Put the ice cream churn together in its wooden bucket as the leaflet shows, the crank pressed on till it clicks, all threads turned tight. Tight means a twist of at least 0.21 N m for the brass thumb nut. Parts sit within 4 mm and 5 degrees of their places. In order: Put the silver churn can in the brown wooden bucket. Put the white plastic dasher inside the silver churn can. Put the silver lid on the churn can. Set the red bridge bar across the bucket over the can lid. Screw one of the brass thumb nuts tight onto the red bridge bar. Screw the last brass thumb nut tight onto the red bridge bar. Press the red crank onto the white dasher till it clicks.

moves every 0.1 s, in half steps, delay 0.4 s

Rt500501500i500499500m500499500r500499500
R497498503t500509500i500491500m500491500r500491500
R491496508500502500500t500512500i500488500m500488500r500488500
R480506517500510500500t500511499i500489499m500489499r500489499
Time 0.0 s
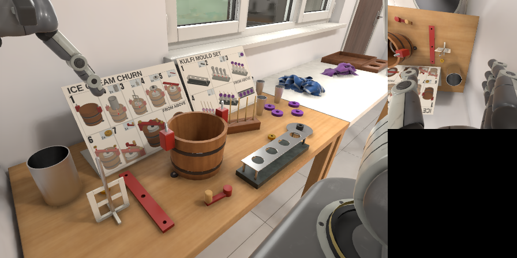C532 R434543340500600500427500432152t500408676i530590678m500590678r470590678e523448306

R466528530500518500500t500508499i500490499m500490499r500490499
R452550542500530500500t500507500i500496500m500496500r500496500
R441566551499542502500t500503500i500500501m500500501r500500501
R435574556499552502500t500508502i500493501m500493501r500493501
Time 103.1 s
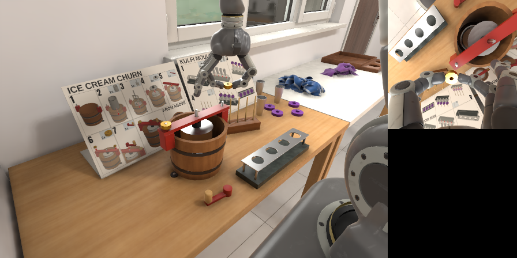C532 R523570420500600501400500501024t500473657i530595676m500521660r470595677e545454335

hold
R502500501
hold
hold
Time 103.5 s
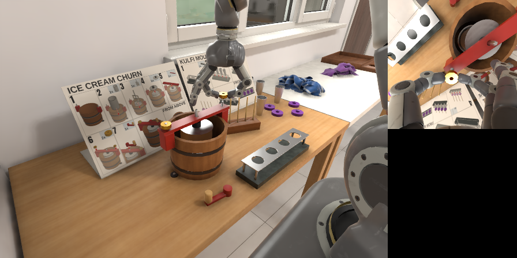C532 R521577420500600499400500502024t500473657i530595676m500521660r470595677e544457338

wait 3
R500502500
R498506499
R498510499
R498512499
R499512498
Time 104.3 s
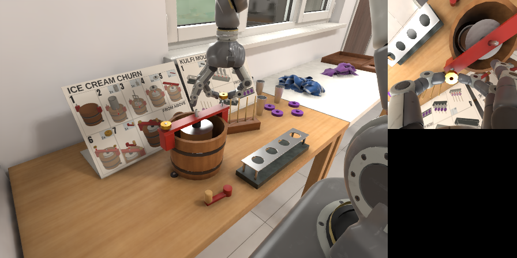C532 R521577420500600500400500502024t500473657i530595676m500521660r470595677e544457339

R499510498
R498510499
R500512500
R500512500
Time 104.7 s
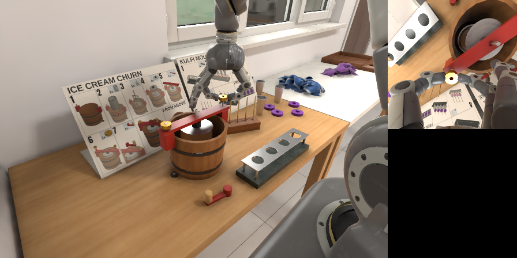C532 R521579420500600500400500502024t500473657i530595676m500521660r470595677e544457339

R500508500502500501500
hold
hold
hold
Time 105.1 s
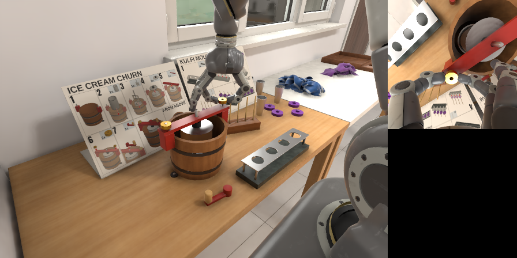C532 R520582419500600499400500502024t500473657i530595676m500521660r470595677e543458340

R500500500500546500500t500508498i500503499m500487494r500502499
R500500500500592500500t500511496m500482491
R500502500500608500500i500501500m500481490r500501499
R502502501500608500500t500511496i500499501m500482491r500499500
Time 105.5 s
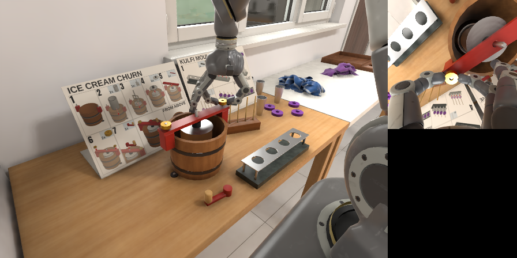C532 R520582419500600500400500502024t500473657i530595676m500521660r470595677e543458341

R502500501500608500500t500510496i500498501m500483491
R502500501500608500500i500498501m500484492
R502502501500610500500t500509496
R502502501500610500500t500509497m500485493
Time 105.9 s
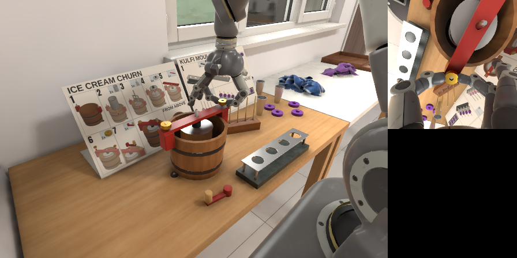C532 R520582420500600500416500554023t500474657i530597675m500520659r470596676e539458340

R501500498500608500500
R501502498500608500500t500508497m500486493
R501502498500608500500
R501502498500608500500m500486494
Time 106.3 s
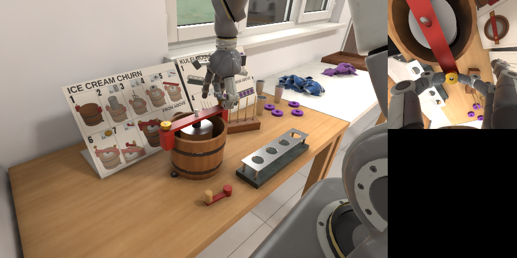C532 R521583420500600500484500599023t500474658i530595676m500520659r470595676e533458339

R501502498500608500500m500487494
R501502498500608500500
R501502498500608500500t500507497e473506494
R501502498500608500500
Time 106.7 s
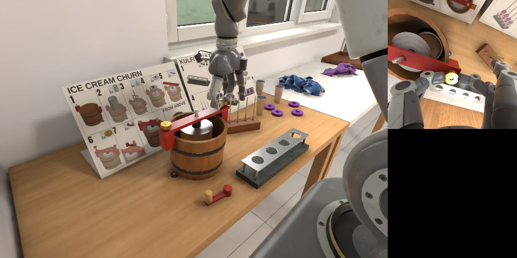C532 R521582420500600500562500579023t500474658i530595676m500520660r470595676e527459337

R501502498500608500500
R499502498500608500500
R499502498500610500500
R499502498500608500500t500506498m500490496
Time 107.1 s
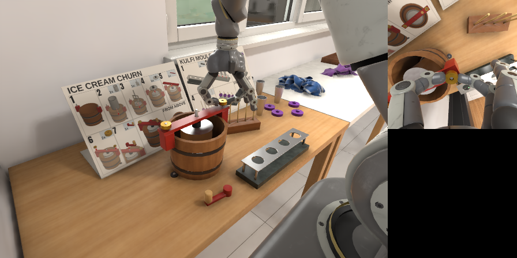C532 R521583419500600500600500507023t500474658i530595676m500520660r470595676e520461336

R499502498501608498500t500502500m500496499
R498502499500594500500t500499500m500501500
R500502500500516500500t500498500m500502500
R502502501500432500500t500497500m500503500
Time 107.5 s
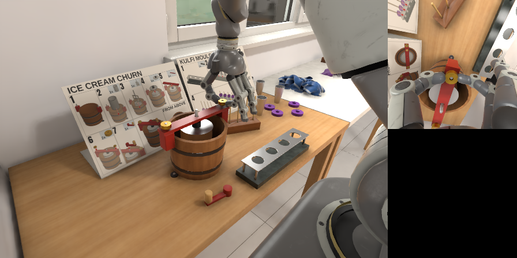C532 R521583419499600500572500430023t500474658i530595676m500520660r470595676e512464334

R504500501500396500500t500496500m500504500
R502500501500390500500t500495500i500514492m500507500r500514493
R499500502500390500500i500517491m500505500r500520489
R499498502500392500500t500500499i500517490r500522486
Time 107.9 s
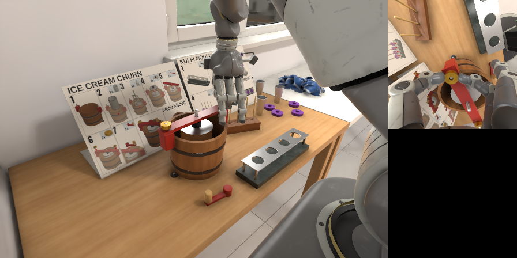C532 R521583419500600500526500404027t500472658i530595676m500522660r470595676e505467333

R502498501500392500500t500502500i500516489r500515489
R500500500500392500500t500502500i500513490r500511491
R499500502500392500500i500510492
R499500502500392500500
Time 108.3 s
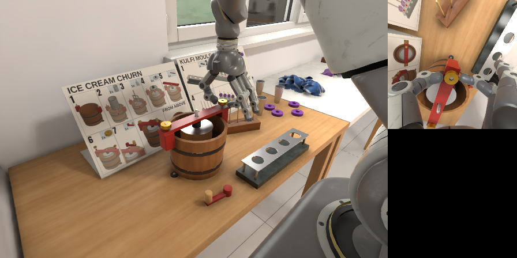C532 R521583419500600500588500453037t500468658i530605671m500528660r470606671e514463335

R499500502500392500500r500502498
R499500502500392500500i500501499
R499498502500392500500i500501499
R500500500500392500500
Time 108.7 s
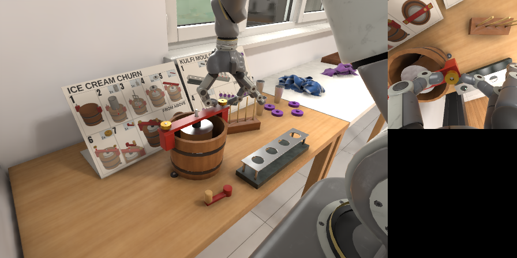C532 R521583419500600500594500534036t500469658i530622659m500529660r470622659e522460336

R498500499500392500500
R498500499500394500500
R498500499500394500500
R499500498500392500500
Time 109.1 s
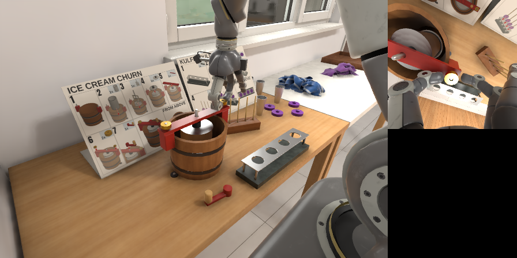C532 R521583420500600500538500593036t500469658i530624657m500529660r470624657e529459338

R500500500498392499500
R500500500498392499500t500504500m500496500
R498500499500392500500t500505500m500495500
R499500498500400500500m500495500
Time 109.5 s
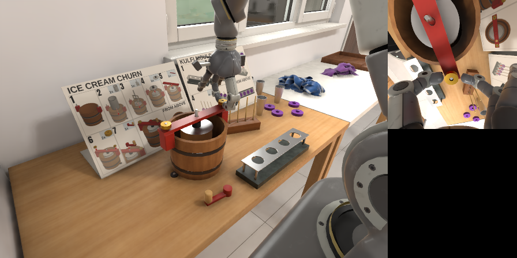C532 R521583420500600501457500590036t500469658i530625657m500529660r470624657e536458339

R501498498500438500500t500499500m500495500
Rt500500499i500499501m500498499r500500501
Rt500504497i500495504m500493496r500496503
Rt500509496i500493506m500487493r500493506
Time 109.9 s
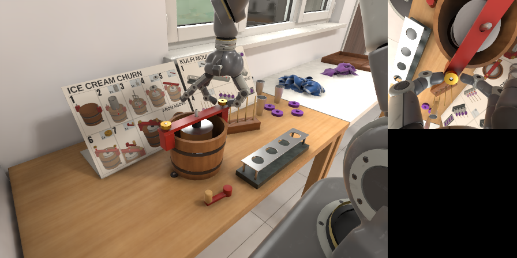C532 R520583420500600500404500528031t500471658i530625657m500526660r470624657e542458341

R500500500500508500500t500511495i500492506m500484492r500493506
R500500500500546500500i500492506r500492506
R499500502500588500500t500512495i500492506m500483492r500492506
R499498502500606500500i500492505r500492506
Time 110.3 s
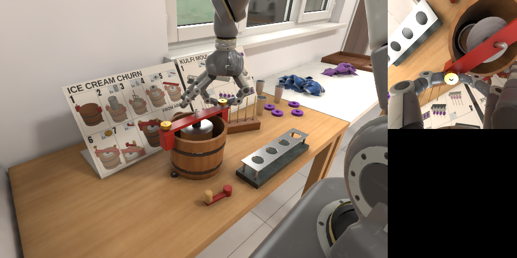C532 R520583419500600500400500501027t500472658i530623658m500522659r470624658e544458341

R499498502500608500500i500492505r500492505
R501500502500610500500t500512495i500492505r500492505
R502500501500608500500i500492505r500492505
R502500501500608500500i500492505r500492505
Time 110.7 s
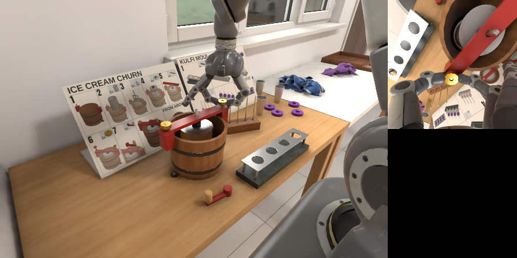C532 R520583420500600500406500535024t500474657i530614665m500521658r470614665e541458341

R502500501500608500500i500492504r500492504
R502500501500608500500
R502500501500608500500
R502500499500608500500i500497501m500483492r500497501
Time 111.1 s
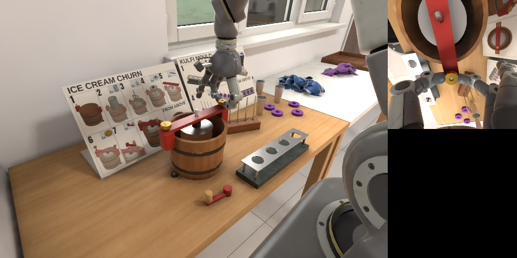C532 R521583420500600500463500593023t500474657i530604672m500520659r470605671e535458339

R502500499500608500500
R502500499500610500500
R502500499500608500500
R501500498500608500500
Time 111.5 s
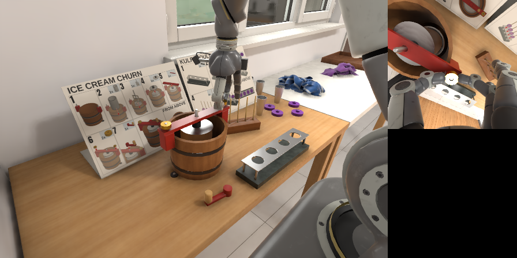C532 R521583420500600500544500590023t500474657i530597675m500521659r470597675e529459338

R501500498500608500500e471508493
R501500498500608500500
R501500498500608500500
R501500498500608500500
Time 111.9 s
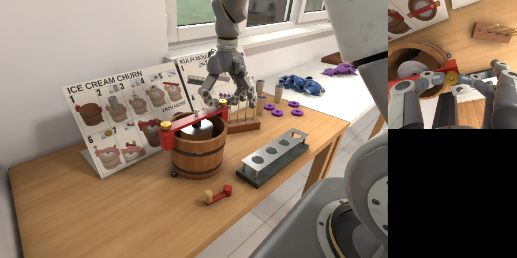C532 R521583420500600500596500528023t500474657i530594676m500521659r470595676e522460336

R501500498500608500500t500509497m500488495
R499500498500608500500t500503499m500495499
R499500498500594500500t500499500m500501500
R501500498500516500500t500498500m500502500
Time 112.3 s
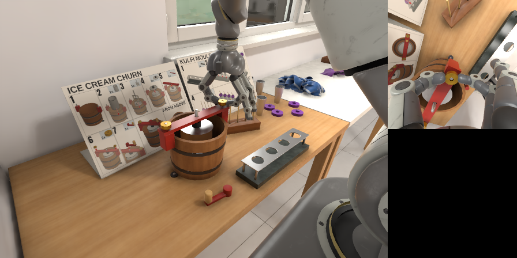C532 R521583419500600500585500447023t500474657i530594676m500521659r470595676e514463335

R500502500500432500500t500497499m500503499
R504500501500396500500t500496500m500504500
R502498501500390500500t500496500i500514493m500505500r500514493
R499498502500390500500i500517491r500520489
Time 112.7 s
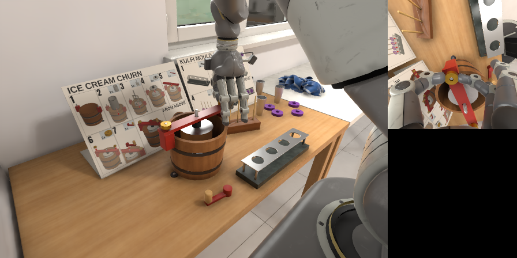C532 R521583419500600500522500402025t500473658i530594676m500521660r470595676e504467333

R499500502500392500500t500500501i500517490r500522486
R499500502500392500500t500501500i500516489r500516489
R499498502500392500500i500514490r500511491
R501498502500392500500i500510492m500501501
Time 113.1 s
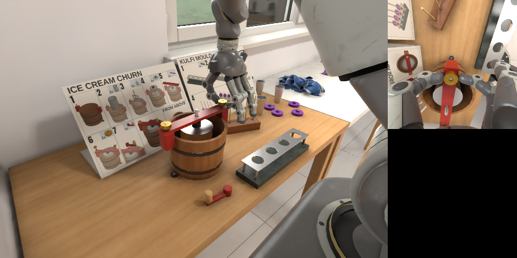C532 R521583419500600500577500436033t500469658i530597675m500525659r470597675e512464335

R499500502500392500500i500505495r500503497
R499500502500392500500r500502498
R500500500500392500500i500502498
R500500500500394500500
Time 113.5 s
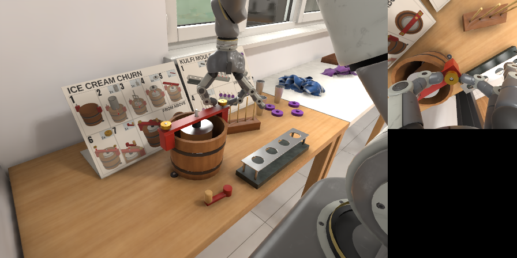C532 R521583420500600500599500514036t500469658i530619662m500528659r470621660e521461336

R498500499500394500500
R498500499500392500500
R498500499498392499500
R498500499498392499500
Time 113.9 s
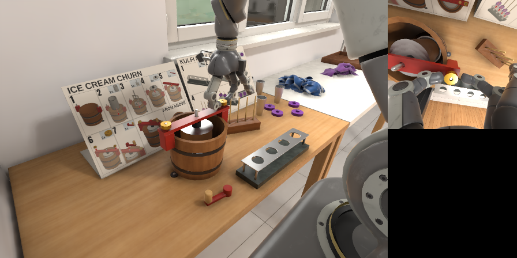C532 R521583420500600500556499583036t500469658i530624657m500529660r470624657e528459338

R498500499500392500500
R499500498500392500500
R501498498500392500500t500504501m500495500
R500500500500392500500t500505501
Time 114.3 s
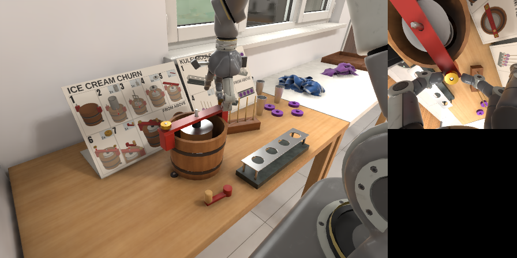C532 R521583420500600500477500597036t500469658i530625656m500529660r470624657e534458339

R500500500500400500500t500505500m500495500
R501500498500440500500t500501500m500495500
R498500499500480500500t500501498i500498502m500496498r500499501
Rt500505496i500496504m500490494r500495504
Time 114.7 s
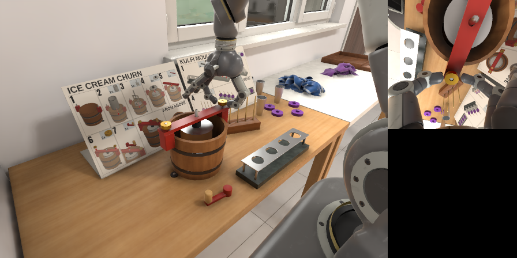C532 R520583420500600500412500548035t500470658i530625656m500528660r470624657e540458340

R500500500t500510495i500493506m500484491r500493506
R500498500500508500500t500511495i500492506r500492506
R500498500500546500500t500512495i500492506m500483492r500492506
R501498502500588500500i500492506r500492506
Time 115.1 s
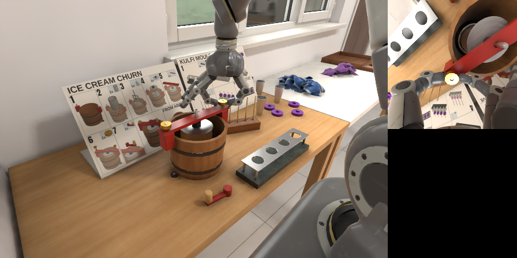C532 R521583419500600501400500501027t500472658i530624657m500523660r470624657e544458341

R501498502500606500500i500492505r500492505
R501498502499608502500i500492505r500492505
R501498502499608502500i500492505r500492505
R502498501500608500500i500492505r500492505
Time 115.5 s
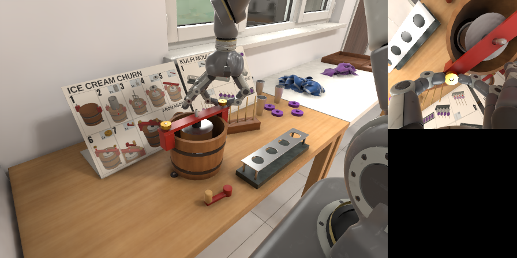C532 R521583419500600500401500516023t500474657i530616664m500521659r470616664e543458341

R502498501500610500500i500492505r500492504
R502498501500608500500i500491504m500483492r500491504
R502498501500608500500
R502498501500608500500
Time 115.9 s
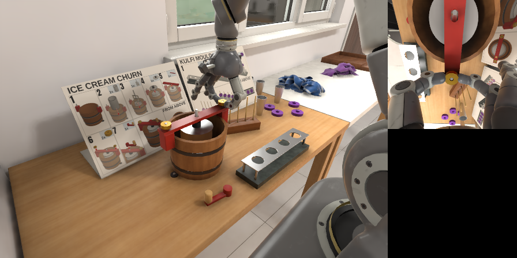C532 R521583420499600500445500583023t500474657i530607670m500521659r470606670e537458340

R502498499500608500500
R502498499500608500500t500510496i500499501m500485493r500499501
R502498499500608500500
R502498499500608500500m500486494
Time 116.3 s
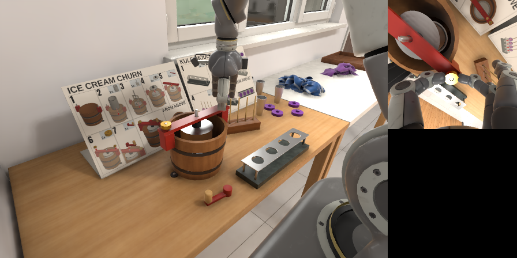C532 R521583420500600500525500597023t500474657i530596675m500520659r470596675e531459338

R502498499500610500500t500509496e475508494
R501498496500610500500m500487494
R501498496499608502500t500508496m500488494
R501500498500608500500
